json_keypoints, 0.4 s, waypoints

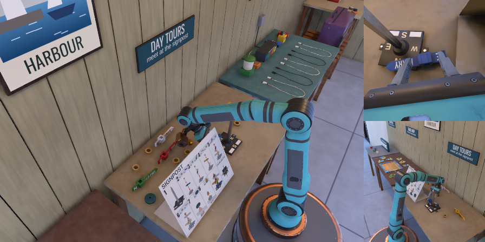R 545 73 60, -68 -24 -69, -34 94 0, 60. Base. Camera 93 990 1203, 42 -58 -70, -79 -61 2
{"arm": {"points": [626.6, 102.4, 142.8, 558.7, 35.8, 59.6, 532.0, 110.7, 59.4]}, "base": [0.0, 0.0, 0.000]}

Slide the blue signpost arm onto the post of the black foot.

{"arm": {"points": [616.6, 97.3, 123.8, 548.9, 30.9, 40.1, 522.3, 105.9, 40.0]}}
